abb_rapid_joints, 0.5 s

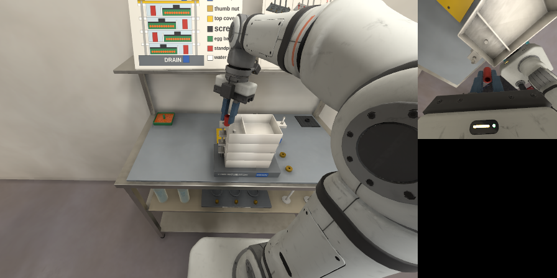R joints -11 -3 99 8 90 50, 412 102 285, -13 12 -98, -64 -77 -1, 18. Torso joints 386. Base. Head 1 43. Camera 6 152 572, 73 2 -68, 2 -100 0
MoveAbsJ [-11.1,-3.0,99.2,8.4,90.0,50.2], vmax, fine, tool0;
g_MoveTo 17.8;
Set_torso [385.6];
Set_base [0.0,0.0,0.0];
Set_head [1.4,43.1];

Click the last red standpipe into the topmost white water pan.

MoveAbsJ [-5.3,1.8,98.7,7.7,85.9,50.5], vmax, fine, tool0;
g_MoveTo 0.0;
